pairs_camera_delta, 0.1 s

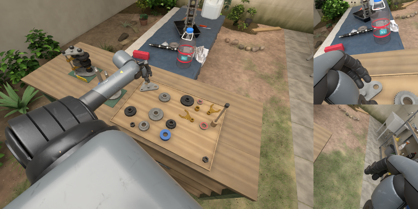R 576 240 305, 0 59 81, 68 -59 43, 96, tips 17 -13 122, 29 106 123, 6 107 125, -18 107 121. L -47 -154 775, 37 60 71, -8 78 -62, 33, tips 17 -22 123, 26 -72 125, 6 -72 124, -13 -40 67. Base. Head 43 54. Camera 720, 0 -59 -81

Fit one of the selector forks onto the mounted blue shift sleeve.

R: position x=+0 y=+0 z=+0 thumb thumb_x=+0 thumb_y=+0 thumb_z=+0 | L: position x=+50 y=+19 z=+2 rotation rx=+1.5 ry=+0.0 rz=+4.3 grip=+3 thumb thumb_x=+0 thumb_y=+2 thumb_z=+0 index index_x=+0 index_y=-1 index_z=+0 middle middle_x=+0 middle_y=-2 middle_z=+0 ring ring_x=+0 ring_y=+0 ring_z=+1
